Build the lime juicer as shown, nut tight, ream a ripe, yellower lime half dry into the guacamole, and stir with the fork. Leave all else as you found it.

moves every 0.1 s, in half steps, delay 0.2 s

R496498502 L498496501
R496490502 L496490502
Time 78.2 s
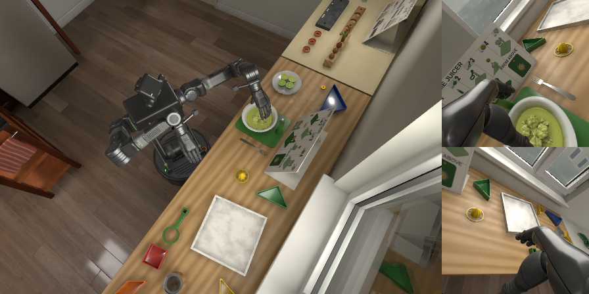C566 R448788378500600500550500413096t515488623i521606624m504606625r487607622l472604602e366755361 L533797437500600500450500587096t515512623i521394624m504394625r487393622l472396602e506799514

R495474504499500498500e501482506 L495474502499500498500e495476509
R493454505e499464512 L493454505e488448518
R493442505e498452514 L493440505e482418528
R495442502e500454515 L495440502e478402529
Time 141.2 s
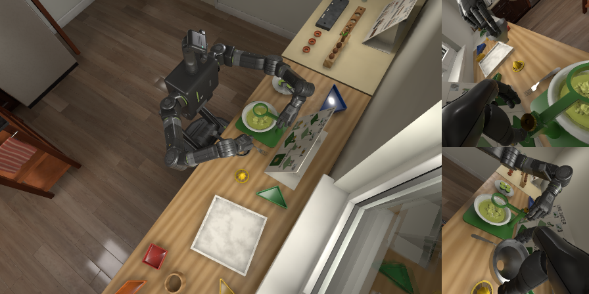C566 R508778374500600500572500570085t515496625i523596626m506597626r490543556l478542551e430773360 L565798416500600501564500576042t510485625i524427626m506428625r490460566l478461559e557778498

L477496517500494500500t508493500
L483498525500494500500t511496500
L494500531500494500500t511502501
L507500530500494500500t510506502
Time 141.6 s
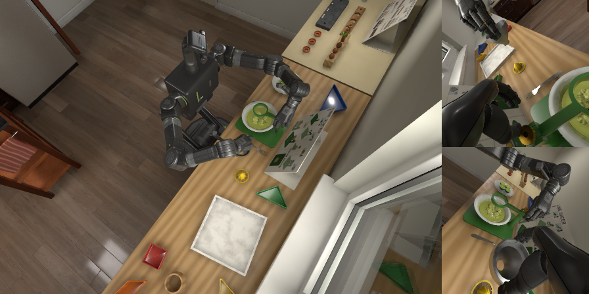C566 R508778373500600500572500570085t515496625i523596626m506597626r490543556l478542551e430773360 L560797416500600500562500578030t506473622i524427626m506428625r490460566l478461559e558780501

L518502525501494502500t507510503
L525502517501494502500t503513503
L528502509500494500500t498514502
L528500499500494500500t494513502
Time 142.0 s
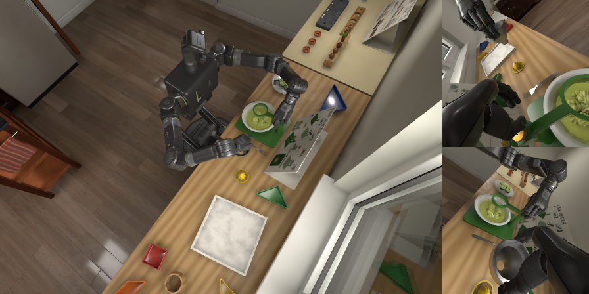C566 R508778374500600500572500570085t515496625i523596626m506597626r490543556l478542551e430773360 L560797420500600500559500580026t521469623i524427626m506428625r490460566l478461559e559781505

L523500488t493509501
L515498480497496499500t492504500
L505498476499496498500t493499499e493488479
L494496476499494498500t494495499e494490485
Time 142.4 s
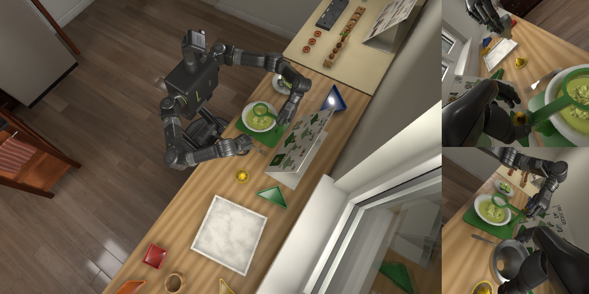C566 R508778374500600500572500570085t515496625i523596626m506597626r490543556l478542551e430773360 L565798421499600501556500583042t520485625i524427626m506428625r490460566l478461559e559780505

L483496481t496493499e495492489
L477496488498496501500t499492500e498500496
L474496496498496501500t502490500
L473498503500494500500t506489500
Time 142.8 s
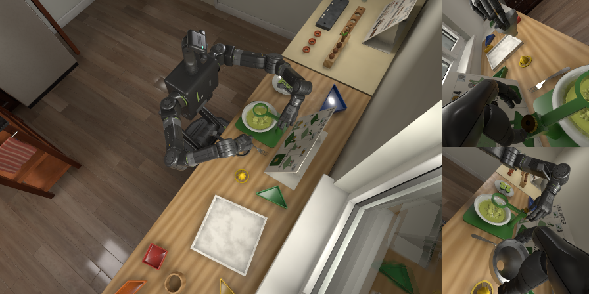C566 R508778374500600500572500570085t515496625i523596626m506597626r490543556l478542551e430773360 L566798416500600501553499585044t510487624i524427626m506428625r490460566l478461559e558779502

L473498514500494500500t510491500
L479498522500494500500t513493500
L485496531501494502500t515497501
L499498533501492502500t513504501
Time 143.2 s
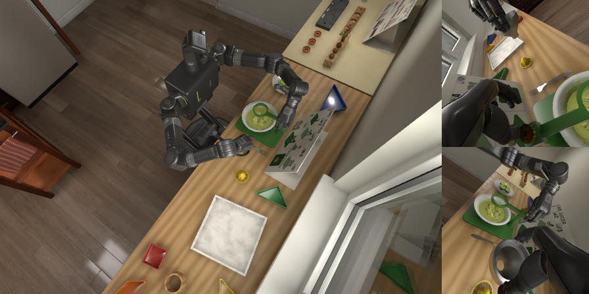C566 R508779373500600500572500570085t515496625i523596626m506597626r490543556l478542551e430773360 L562798415501600500551500586034t503477623i524427626m506428625r490460566l478461559e559779503

L515500528t507507501
L524502520500494500500t503508501
L528500509500494500500t499509502
L527500501500494500500t496508502
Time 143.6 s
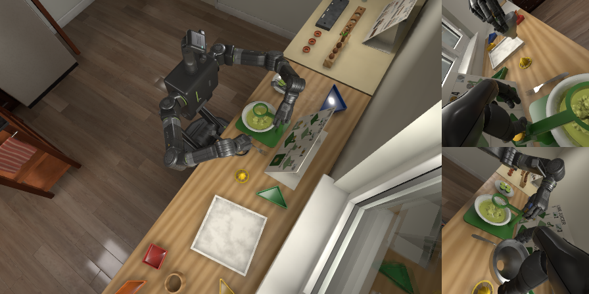C566 R507778374500600500572500570085t515496625i523596626m506597626r490543556l478542551e430773360 L561797420500600500547500588028t522471623i524427626m506428625r490460566l478461559e560781508

L525500491500496500500t494508501
L520500485500496500500t492505501
L512500477499496498500t491500500
L500498476499494498500t490495500
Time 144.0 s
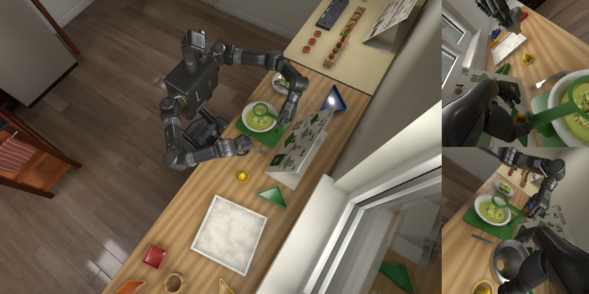C566 R508778374500600500572500570085t515496625i523596626m506597626r490543556l478542551e430773360 L565798420499600500544500590040t526483625i524427626m506428625r490460566l478461559e560780508

L488498477t489490499
L479496481500496500500t492487498
L473496488500496500500t497486498
L471496498500494500500t503487499
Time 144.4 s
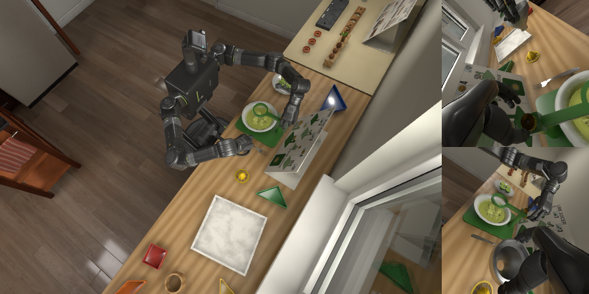C566 R508778374500600500572500570085t515496625i523596626m506597626r490543556l478542551e430773360 L567798416500600500541500591046t513489625i524427626m506428625r490460566l478461559e559780505

L472498510500494500500t507490500
L478498520500494500500t510495500
L488500527500494500500t510501501
L498500529498494501500t509506502
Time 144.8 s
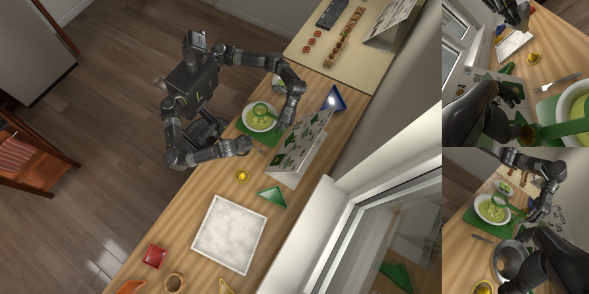C566 R508778373500600500572500570085t515496625i523596626m506597626r490543556l478542551e430773360 L563798415500600501538499593029t506472622i524427626m506428625r490460566l478461559e559780505

L510502528500494500500t507509502
L519502524500494500500t504512502
L527502517t499514502
L530502509500494500500t494515502
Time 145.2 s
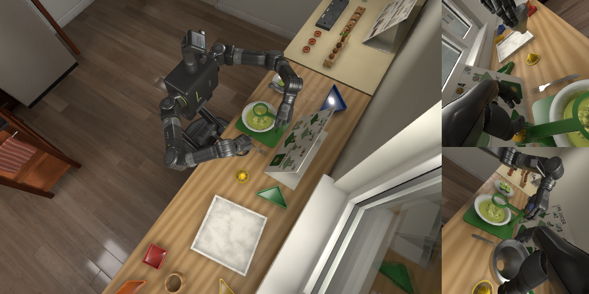C566 R508778374500600500572500570085t515496625i523596626m506597626r490543556l478542551e430773360 L561798419500600500535500594024t519467622i524427626m506428625r490460566l478461559e561781510

L530502498500494500500t492513502
L527500486500494500500t491508501
L515498478500496500500t490501500
L501496478500496500500t492497500e495488483
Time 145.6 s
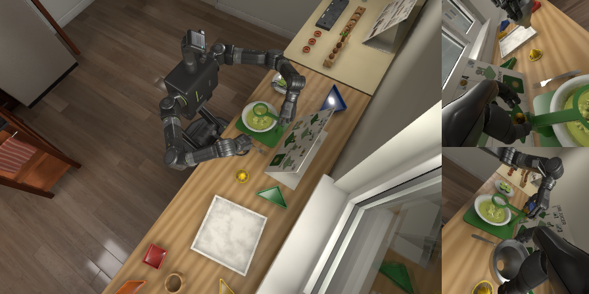C566 R508778374500600500572500570085t515496625i523596626m506597626r490543556l478542551e430773360 L566798421500600500531500595042t523484625i524427626m506428625r490460566l478461559e561781511

L490496478499496498500t494494500
L482496484499496498500t498492500
L478498490500494500500t502491500
L475498498498494501500t506490500
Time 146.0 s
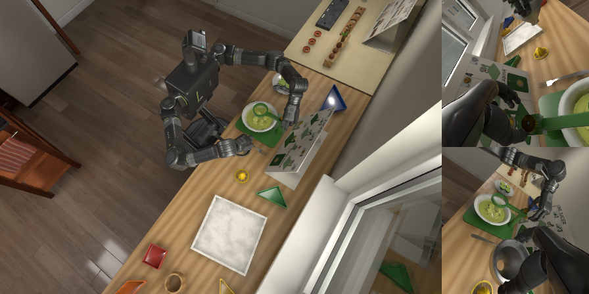C566 R508778374500600500572500570085t515496625i523596626m506597626r490543556l478542551e430773360 L568798416500600501528499596044t510487625i524427626m506428625r490460566l478461559e560779507

L472498506t510490500
L472498517500496500500t514492500
L478500525501494502500t515497500
L490500531500492500500t515505501
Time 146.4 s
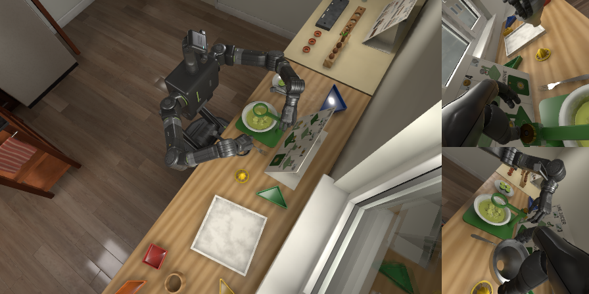C566 R508778374500600500572500570085t515496625i523596626m506597626r490543556l478542551e430773360 L565798414500600500525500597034t503477623i524427626m506428625r490460566l478461559e560779507

L507502532500492500500t510509502
L519502529500494500500t505510502
L528500529501494502500t500508502
L525500528t497508501
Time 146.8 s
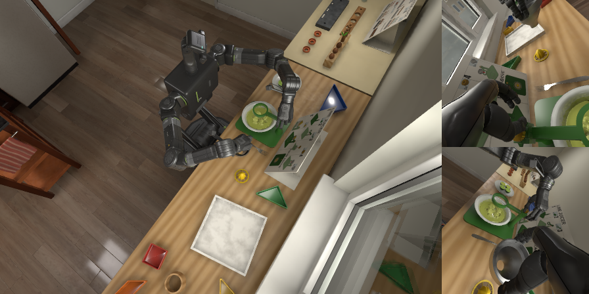C566 R507778374500600500572500570085t515496625i523596626m506597626r490543556l478542551e430773360 L562798418500600500521500598029t521472623i524427626m506428625r490460566l478461559e561780512

L517498519500498500500t495505501
Lt494501500
Lt494498499
Lt496497499
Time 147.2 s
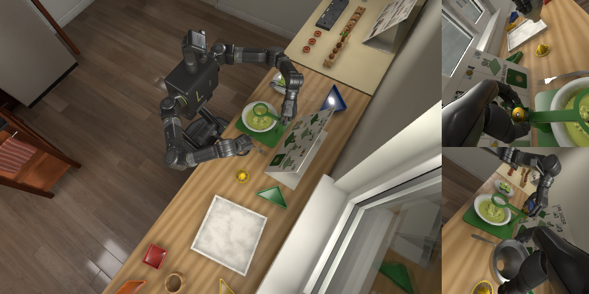C566 R508778374500600500572500570085t515496625i523596626m506597626r490543556l478542551e430773360 L567798423500600500518500598038t521481625i524427626m506428625r490460566l478461559e562781516

Lt498497500i500501500m501501500
L498498505t500497500i500503500
L497500508500496500500t499500500i500501499
L497500508500468500500t499500500
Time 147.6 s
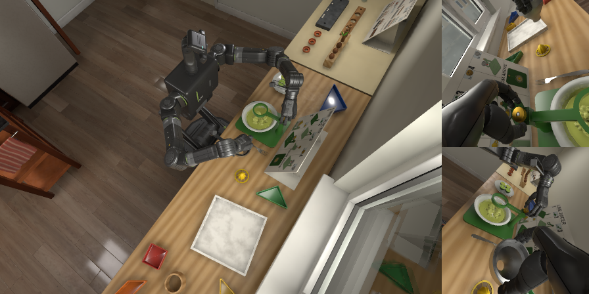C566 R508778374500600500572500570085t515496625i523596626m506597626r490543556l478542551e430773360 L567798423500600500519500598035t515478624i524428626m506428625r490460566l478461559e562781516

L498500505500432500500i500499500
L499496503500406500500e501472522
L498496501500400500500
L497496499497398499500
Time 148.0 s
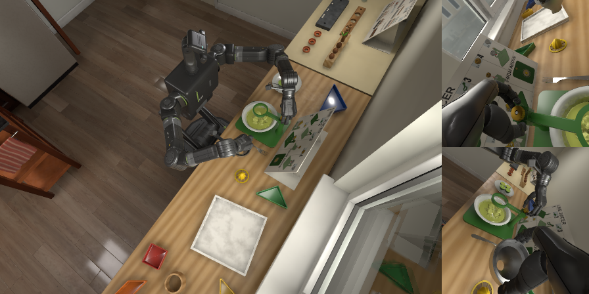C566 R508778374500600500572500570085t515496625i523596626m506597626r490543556l478542551e430773360 L567799424500600501489499599034t515478624i524428625m507429625r490460566l478461559e562780519

L496500500498398501500t501500500
L498500501500398500500
L498498501500402500500t500498500i500502500m500501500e483466437
L498496501500430500500t500495500i500505500m500505500
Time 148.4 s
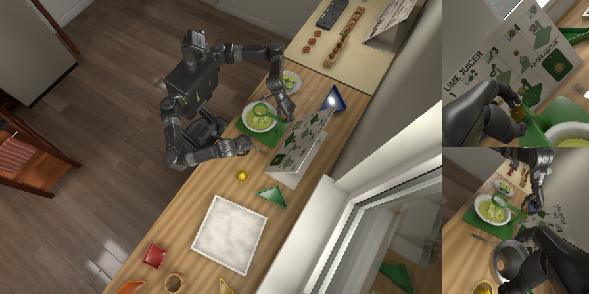C566 R508778374500600500572500570085t515496625i523596626m506597626r490543556l478542551e430773360 L566799424499600499427500569034t515478624i524428625m507429625r490460566l478461559e561774517

L498496501500468500500i500505500
L499498503502492499500t500496500i500505500m500505500
Lt500496500i500505500m499500500
Lt500496500i500505500
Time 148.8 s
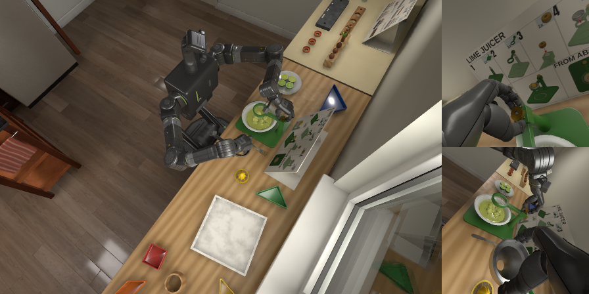C566 R508778374500600500572500570085t515496625i523596626m506597626r490543556l478542551e430773360 L566798423500600499406500534025t515474624i524433626m507433625r490460566l478461559e559770509

Lt500498499i500502499m500502499
Lt501486496i499507498m500508498r500500498l501500499
Lt502475491i498513495m500513495r500500497l501500497
Lt503472489i497515495m499513495r500500497
Lt502480494i498510497m500509497r500500497l501500497
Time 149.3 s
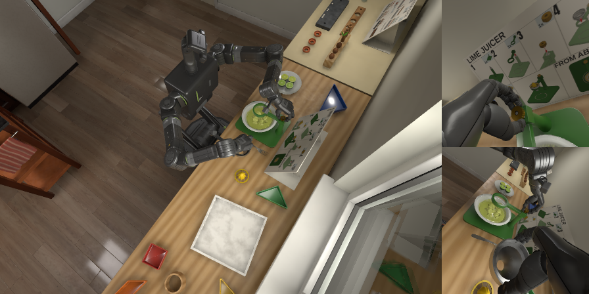C566 R508778374500600500572500570085t515496625i523596626m506597626r490543556l478542551e430773360 L566798424500600500406500534021t515471624i524436625m506434625r490460566l479461559e559769508

Lr500500497
Lr500500497l500500498
Lr500500497l500500498
hold
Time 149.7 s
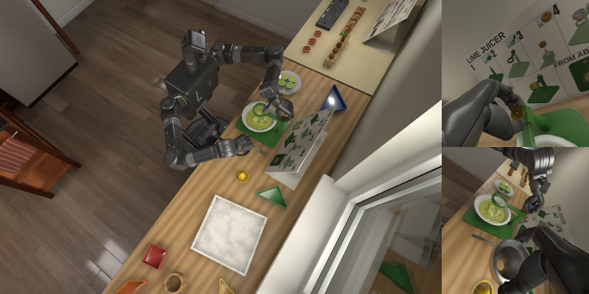C566 R508778374500600500572500570085t515496625i523596626m506597626r490543556l478542551e430773360 L566798424500600500406500535019t516470624i524436625m506435625r490460562l479461555e559769508

Lt501480493m499509496r500499497l500499498
L499498503500516500500
L499498503500554500500
L500498504500590500500
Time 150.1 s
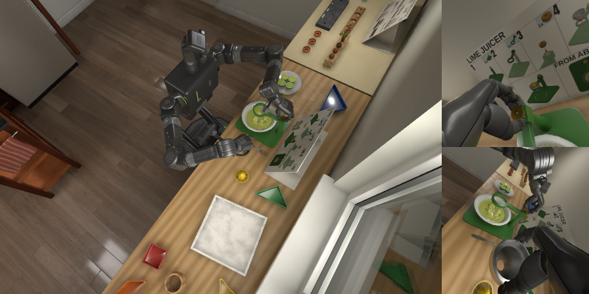C566 R508778374500600500572500570085t515496625i523596626m506597626r490543556l478542551e430773360 L566798424500600500406500535019t515470624i524436625m506435625r490459558l479460552e559769508

L500498504498606501500r499499499l500499499
L500498504498608501500t502478492i498512496m500510496
L502498504500608500500t503475490i498514495m500512495r500499499l500499499
L501498502500610500500t503472489i498515495m500513495r500498499
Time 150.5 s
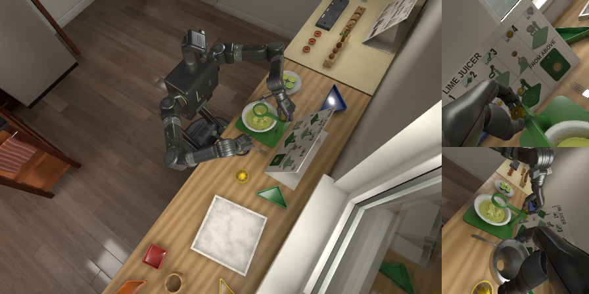C566 R508778374500600500572500570085t515496625i523596626m506597626r490543556l478542551e430773360 L566799424500600500443500582019t515470624i524436625m506435625r490459557l478459551e561774517

L501498502500610500500
L500498500498610501500t501472489
L498498501501610502500
L498498501501610502500e480488415
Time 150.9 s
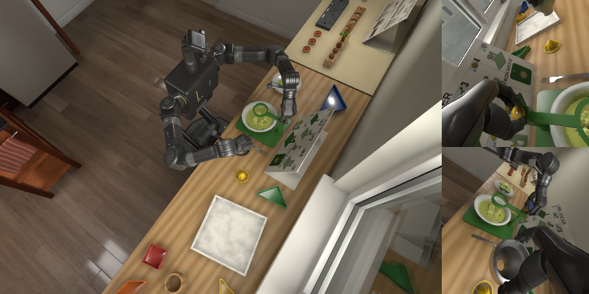C566 R508778374500600500572500570085t515496625i523596626m506597626r490543556l478542551e430773360 L567799424501600501514499599019t517470624i525437625m506436625r490457556l478458551e562780519

L498498501500612500500
L498496501500596500500
L496496502500558500500t498472489i497516494
hold
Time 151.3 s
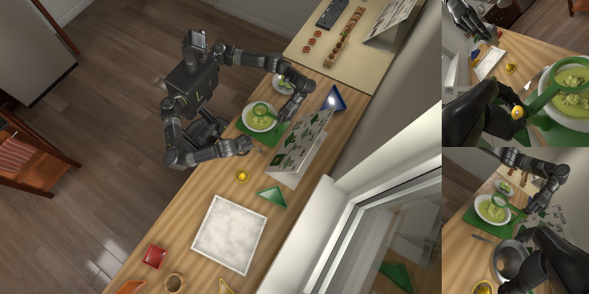C566 R508778374500600500572500570085t515496625i523596626m506597626r490543556l478542551e430773360 L567799424500600500578500563018t520470624i525436626m505437624r490457556l478458551e559779503

Lt493473488m500510495
hold
Lt492473488
hold
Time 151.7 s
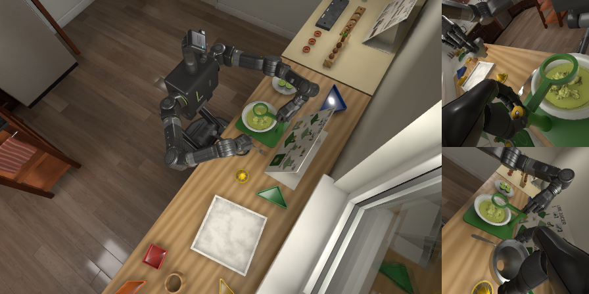C566 R508778374500600500572500570085t515496625i523596626m506597626r490543556l478542551e430773360 L567799424500600500587500550017t522469624i525437625m505437624r490457556l478458551e556777496

L496496502500512500500t491473489
L498498501500538500500
L498496501502552499500
L497496499502538499500t490474489
hold
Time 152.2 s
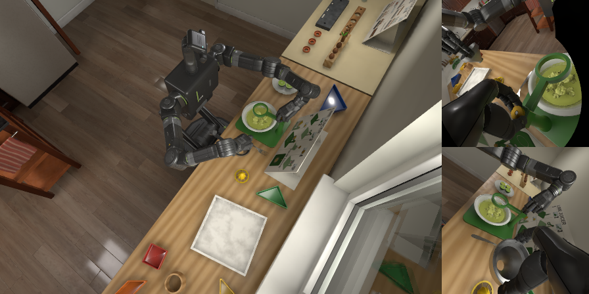C566 R508778374500600500572500570085t515496625i523596626m506597626r490543556l478542551e430773360 L567799424500600500593500537017t521469624i524437625m505437624r490457556l478458551e554775492

hold
Lt488474489
Lt490477491i498512496m501510496
Lt495490497i499505498m501504498
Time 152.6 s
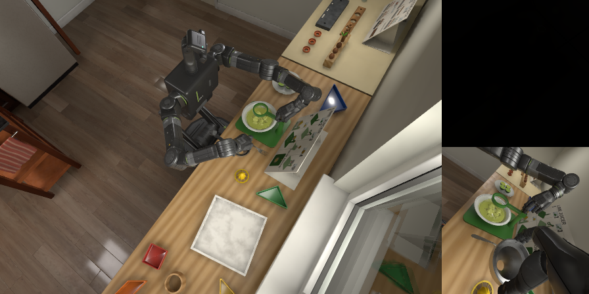C566 R508778374500600500572500570085t515496625i523596626m506597626r490543556l478542551e430773360 L567799424500600500596500527017t521469624i524437625m505437624r490457556l478458551e550772486

Lt500501500i500499500m500499500
Li500499500
Lt498502500i500499500m499498500
L497498503t498502500i500498500m500498500
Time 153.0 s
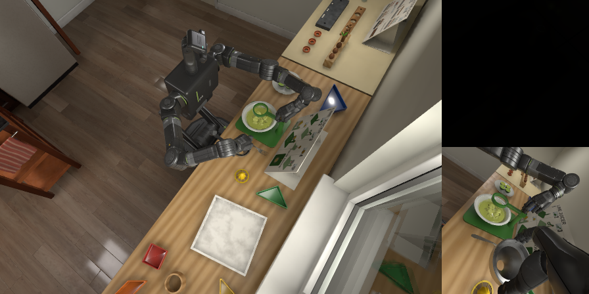C566 R508778374500600500572500570085t515496625i523596626m506597626r490543556l478542551e430773360 L567799424500600500596500526020t523470624i525435625m505436624r490457556l478458551e549772485

Lt498504500i500496500m500495500
Lt495506500i499495500m501495501r500501502l500501501
Lt494505500r500502506l501502505
Lt495502500r500501504
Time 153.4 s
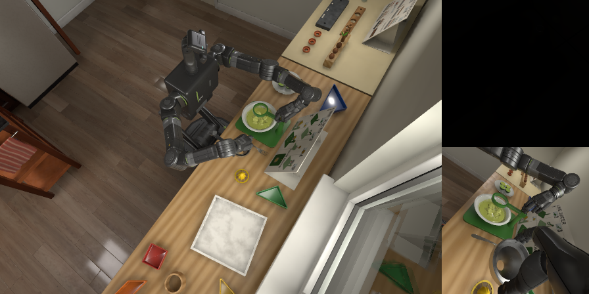C566 R508778374500600500572500570085t515496625i523596626m506597626r490543556l478542551e430773360 L567798423500600500597500526028t522474624i525432625m505432624r490457556l478458551e549772485

L498498505500498500500m501499500r500501506l500501503
L500498504500474500500r500501505l500500504
L500498504500442500500r500502503e543528577
L501498506498418501500r500500502l501501502
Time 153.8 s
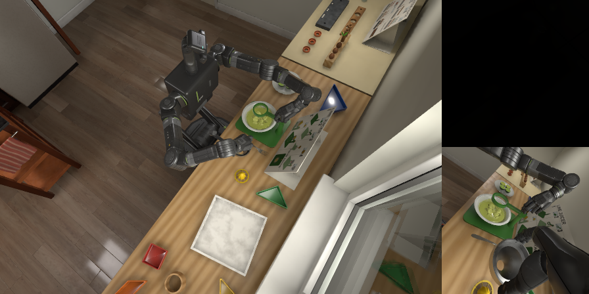C566 R508778374500600500572500570085t515496625i523596626m506597626r490543556l478542551e430773360 L566798423500600501596499527034t516478624i524429625m506429625r490459563l478461556e550772485

L499498507498400501500r500500501l501500501
L498498505497386499500
L497496503498382501500l500500501e525508601
L496496502498388501500t499499500i500502500m500502500
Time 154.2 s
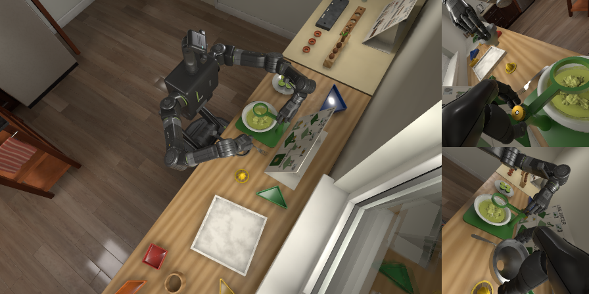C566 R508778374500600500572500570085t515496625i523596626m506597626r490543556l478542551e430773360 L567799424500600501572499570034t516478624i524429625m506429625r490460565l479461559e559778503

L496496502496426502500t499496500i500505500m500505500
L496498502497466499500
Lt500497500i500505500m500505500
L500498500500500500500t500497500i500505500m500505500
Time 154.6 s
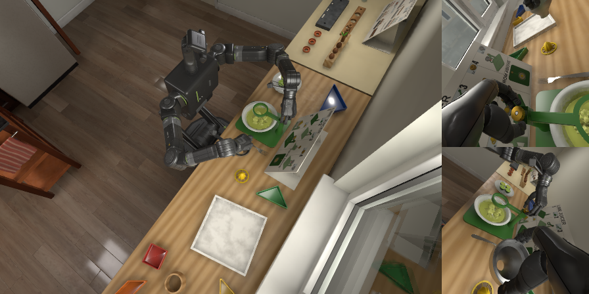C566 R508778374500600500572500570085t515496625i523596626m506597626r490543556l478542551e430773360 L566798424500600500507500600028t515475624i524432625m506432625r490460566l479461560e562779519

Li500505500m499500500
Li499502499m500502499
Lt502484496i499507498m500508497r500500498l500499498
Lt502476492i498510496m500511495r500500497l501500497
Lm499510496r500500497l501499497
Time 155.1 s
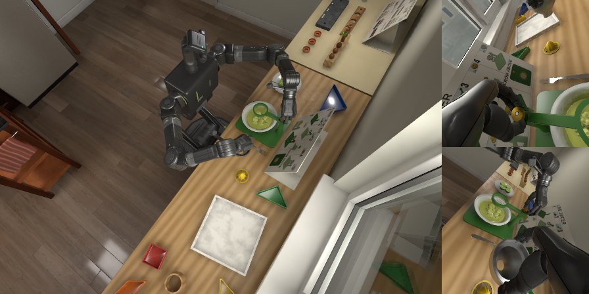C566 R508778374500600500572500570085t515496625i523596626m506597626r490543556l478542551e430773360 L566798424500600500505500600023t515474624i524436625m506435625r490460566l479461559e562779519

L499498503500504500500t502477492i498512496m499512495r500500497l501499498
L499498503500540500500t503474491i498513496m499513495r500500497l501500498
L501498502500578500500t504470489i498516495m500516494r500500497l500500498
L498498501500574500500t503470488r500500497l500500498
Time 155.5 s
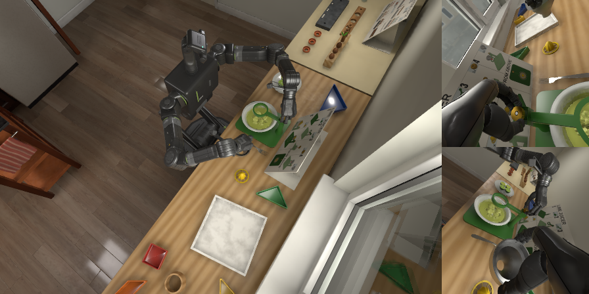C566 R508778374500600500572500570085t515496625i523596626m506597626r490543556l478542551e430773360 L566799424500600500508500600019t515471624i524437625m506436625r490460562l479460556e562779519

L496498502500538500500i497518493r500499497l500500498
Lt496470487m499513494l500499498
hold
Lt493470487m500512494r499499498l500499498
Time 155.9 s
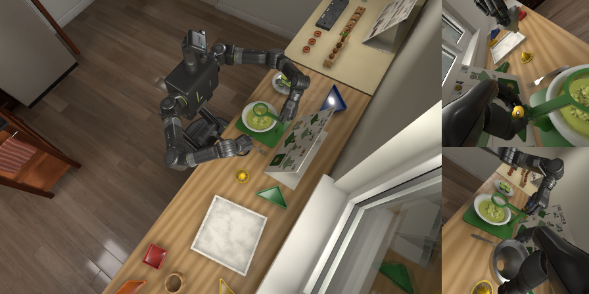C566 R508779374500600500572500570085t515496625i523596626m506597626r490543556l478542551e430773360 L567799423500600500545500589017t522471624i524437625m506439624r490459558l479460553e561780512

L497498503500516500500
L497498503500556500500
L495498504500576500500t492470487r500498499l500499500
L495498502500556500500
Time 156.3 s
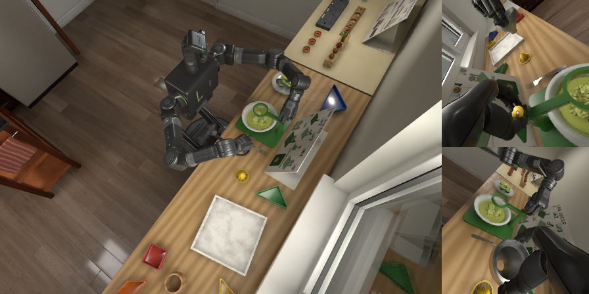C566 R508778374500600500572500570085t515496625i523596626m506597626r490543556l478542551e430773360 L567798424500600500551500586017t522470624i523436625m505439625r490458556l478459551e561780511

Lt489471487
Lt487470487m500510495
hold
L501498502499504498500t489468485i498515494m500515493
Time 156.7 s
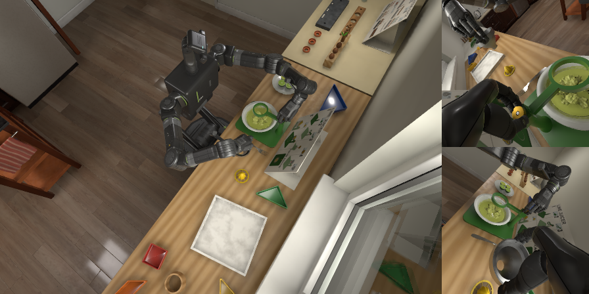C566 R508778374500600500572500570085t515496625i523596626m506597626r490543556l478542551e430773360 L566798424499600500575500566016t523470624i523438625m505439624r490457556l478458551e558779502

L502498499499530498500t490467484i498516494m501517492
L504498498501564497500
L502498499502562499500t489467484
L500498500502536499500
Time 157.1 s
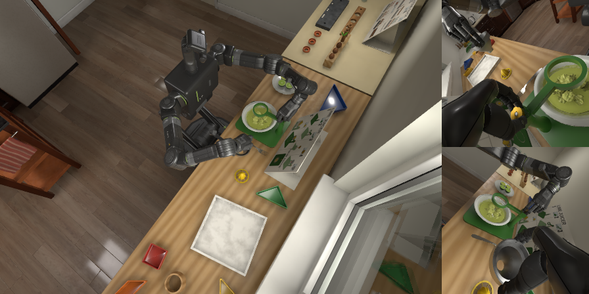C566 R508778374500600500572500570085t515496625i523596626m506597626r490543556l478542551e430773360 L566799424500600500583500556016t522469623i524439625m506437625r490457556l478458551e557778500

L504496498499510498500t497468485i496515494
hold
Lm498519491
Lt496480492i499510496m499512495
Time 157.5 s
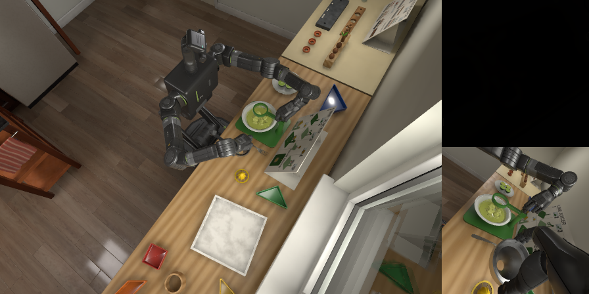C566 R508778374500600500572500570085t515496625i523596626m506597626r490543556l478542551e430773360 L566799424500600500593500536012t525466623i523441624m507437625r490457556l478458551e552774490

Lt498496499i500503499m500503499
Lt499502500i500499500m501499500
Lt498502500m501499500
Lt498502500i499499500m500499500
L500498500t498503500i499499499m500498499
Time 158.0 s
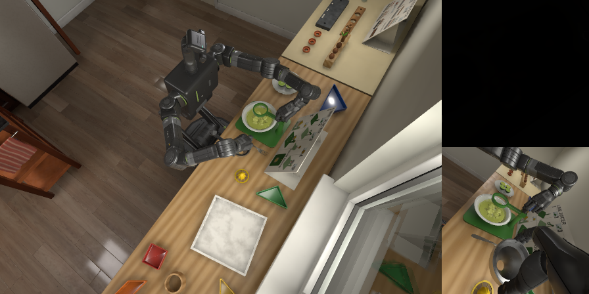C566 R508778374500600500572500570085t515496625i523596626m506597626r490543556l478542551e430773360 L566798424500600500594500535014t527466623i524439625m507435625r490457556l478458551e552774489

Lt495508501i499494500m500494500r500501502l500501501
Lt491510502i500492500m500494500r500504503l501502505
Lt489510501i500492500m499497500r500501505l500501503
Lt493503501i500497500r500501503l501501505
